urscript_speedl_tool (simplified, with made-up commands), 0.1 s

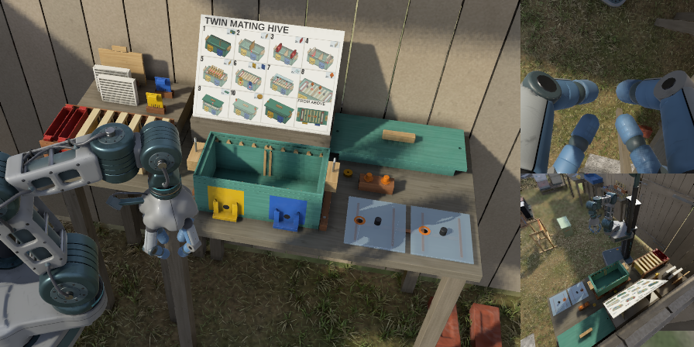R -157 923 725, 0 100 0, 60 0 80, 32, tips 0 -25 158, 25 0 157, 0 25 157, -25 0 157. Base. Camera 1223, 1 70 71, 100 -2 0

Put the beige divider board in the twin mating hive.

speedl(in_tool([0.000, 0.000, 0.000, 0.00, 0.00, 0.00]), a=5)
rq_move(205)
set_thumb([0.000, 0.000, 0.000])
set_index([0.000, 0.000, 0.000])
set_middle([0.000, 0.000, 0.000])
set_ring([0.000, 0.000, 0.000])
set_base([-0.310, 0.000, 0.00])
